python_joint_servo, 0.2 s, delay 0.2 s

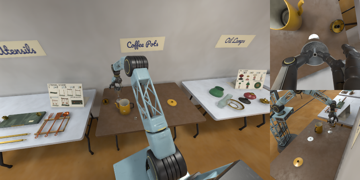R joints 5 49 10 71 -6 58 -41, 895 17 214, 3 4 -100, 70 71 6, 9, tips 0 -18 176, 30 95 177, 0 15 178, -30 95 177. Torso joints 509. Camera 19 170 910, 70 -31 -64, -40 -92 0
arm.servo_j([0.095, 0.862, 0.179, 1.241, -0.107, 1.013, -0.712])
arm.gripper.move(0.009)
arm.move_thumb(0.000, -0.018, 0.176)
arm.move_index(0.030, 0.095, 0.177)
arm.move_middle(0.000, 0.015, 0.178)
arm.move_ring(-0.030, 0.095, 0.177)
torso.move(0.509)

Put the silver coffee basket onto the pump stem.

arm.servo_j([0.090, 0.874, 0.176, 1.244, -0.109, 0.990, -0.706])
arm.gripper.move(0.000)
arm.move_thumb(0.000, -0.010, 0.173)
arm.move_index(0.030, 0.094, 0.177)
arm.move_middle(0.000, 0.004, 0.173)
arm.move_ring(-0.030, 0.094, 0.177)
